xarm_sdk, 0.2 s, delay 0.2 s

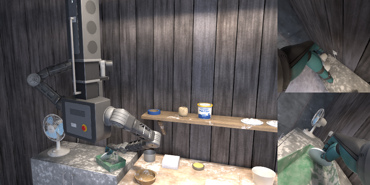R 333 148 91, 4 57 -82, 6 82 57, 5, tips 14 41 123, 18 62 125, 4 61 122, -13 58 120. L 256 357 711, 29 -1 -96, -15 -99 -3, 96, tips 15 12 123, 21 -106 124, 4 -106 125, -13 -107 122. Base. Camera -1011 -1137 952, 81 57 -17, 57 -82 -1
right.set_servo_cartesian([333.4, 148.2, 90.9, 145.1, 0.0, 175.7])
right.set_gripper_position(44)
right.move_thumb(14.4, 41.2, 123.3)
right.move_index(17.9, 61.6, 124.9)
right.move_middle(3.9, 60.6, 122.4)
right.move_ring(-12.7, 58.5, 120.5)
left.set_servo_cartesian([256.3, 356.5, 711.0, -178.2, -16.9, -8.9])
left.set_gripper_position(850)
left.move_thumb(15.1, 12.0, 123.1)
left.move_index(21.1, -105.6, 124.2)
left.move_middle(4.0, -106.2, 125.3)
left.move_ring(-12.6, -106.9, 121.5)
base.move(0.0, 0.0, 0.0)

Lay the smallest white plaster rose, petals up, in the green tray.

right.set_servo_cartesian([333.6, 148.2, 86.6, 145.0, 0.0, 175.7])
right.set_gripper_position(0)
right.move_thumb(19.2, 70.0, 108.9)
right.move_index(19.9, 37.3, 114.4)
right.move_middle(4.1, 55.9, 120.4)
right.move_ring(-12.6, 57.0, 120.0)
left.set_servo_cartesian([256.3, 356.6, 711.0, -178.2, -16.9, -8.9])
base.move(0.0, -0.2, 0.0)
